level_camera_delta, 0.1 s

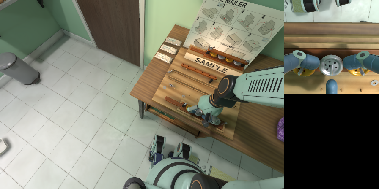R 281 560 155, 0 100 -1, -52 1 85, 39, tips 0 -28 132, 24 13 133, -23 14 132. Base. Camera 615, 0 91 41, 100 0 0

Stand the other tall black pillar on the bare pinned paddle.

R501497501500501500493t500505501i497498500m503498500 B500500500
